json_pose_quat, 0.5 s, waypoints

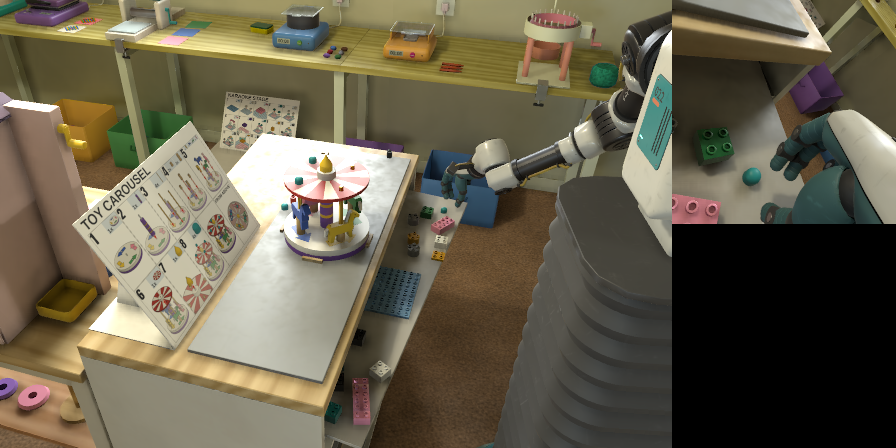R 230 -647 747, 2 -3 -100, 47 -88 4, 28, tips 14 25 125, 24 68 125, 6 68 126, -10 40 66, -21 39 60. Base. Camera 451 768 1652, 6 -81 -58, -100 -8 0
{"arm": {"position": [0.230, -0.647, 0.747], "rotation": [0.020, 0.969, 0.245, 0.008], "gripper": 0.028, "thumb": [0.014, 0.025, 0.125], "index": [0.024, 0.068, 0.125], "middle": [0.006, 0.068, 0.126], "ring": [-0.010, 0.040, 0.066], "little": [-0.021, 0.039, 0.060]}, "base": [0.000, 0.000, 0.000]}

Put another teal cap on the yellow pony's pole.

{"arm": {"position": [0.248, -0.651, 0.737], "rotation": [0.022, 0.970, 0.242, 0.007], "thumb": [0.015, 0.025, 0.125], "ring": [-0.010, 0.041, 0.065]}, "base": [0.000, 0.000, -0.001]}
